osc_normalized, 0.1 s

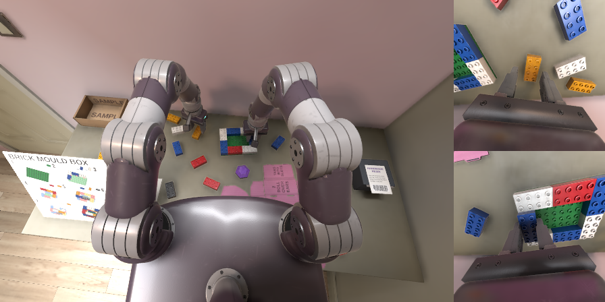R 482 -114 42, 10 0 -100, -6 100 0, 30. L 524 129 57, 1 -1 -100, 39 92 0, 46. Base. Head 0 63. Camera 7 0 847, 45 0 -89, 0 -100 0

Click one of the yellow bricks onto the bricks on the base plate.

[0.005, 0.000, -0.014, 0.000, 0.035, 0.000, 1.00, 0.000, 0.000, 0.000, 0.000, 0.000, 0.000, 0.02, 0.000, 0.000, 0.000, 0.000, 0.000]
